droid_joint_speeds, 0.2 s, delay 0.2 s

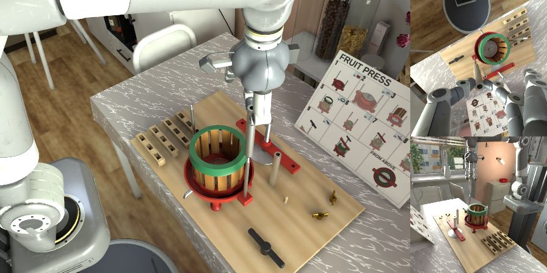R joints 7 6 -5 90 -26 101 -117, 531 -77 427, 2 8 -100, 31 95 8, 12, tips 0 -18 175, 30 103 173, 0 18 177, -30 109 170. Torso joints 706. Camera 265 -472 899, 24 60 -76, 90 -42 -5

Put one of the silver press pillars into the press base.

[0.01, -0.03, -0.01, 0.16, 0.12, -0.22, 0.06, 1.00, 0.000, 0.000, 0.000, 0.000, 0.000, 0.000, 0.000, 0.000, 0.000, 0.000, 0.000, 0.000, 0.000]
